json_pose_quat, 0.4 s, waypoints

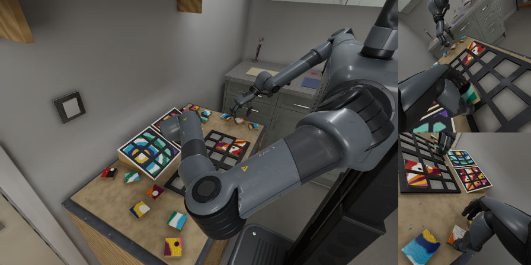R 421 -315 75, 0 -1 -100, 78 62 0, 62, tips 16 7 124, 27 85 124, 6 86 125, -13 41 66. L 481 98 72, 0 0 -100, 8 100 0, 45, tips 17 -16 124, 26 -78 125, 6 -78 124, -14 -43 56. Base. Camera 186 631 645, 37 -71 -60, -88 -48 3
{"right": {"position": [0.421, -0.315, 0.075], "rotation": [0.003, 0.434, 0.901, -0.003], "gripper": 0.062, "thumb": [0.016, 0.007, 0.124], "index": [0.027, 0.085, 0.124], "middle": [0.006, 0.086, 0.125], "ring": [-0.013, 0.041, 0.066]}, "left": {"position": [0.481, 0.098, 0.072], "rotation": [0.001, -0.042, -0.999, 0.001], "gripper": 0.045, "thumb": [0.017, -0.016, 0.124], "index": [0.026, -0.078, 0.125], "middle": [0.006, -0.078, 0.124], "ring": [-0.014, -0.043, 0.056]}, "base": [0.000, 0.000, 0.000]}

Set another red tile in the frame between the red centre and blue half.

{"right": {"position": [0.426, -0.331, 0.074], "rotation": [0.003, 0.413, 0.911, -0.003], "thumb": [0.016, 0.008, 0.123], "index": [0.028, 0.085, 0.124]}, "left": {"position": [0.484, 0.086, 0.068], "rotation": [-0.005, 0.005, -1.000, 0.001], "gripper": 0.030, "thumb": [0.018, -0.029, 0.122], "index": [0.025, -0.071, 0.124], "middle": [0.006, -0.072, 0.123], "ring": [-0.013, -0.042, 0.057]}}
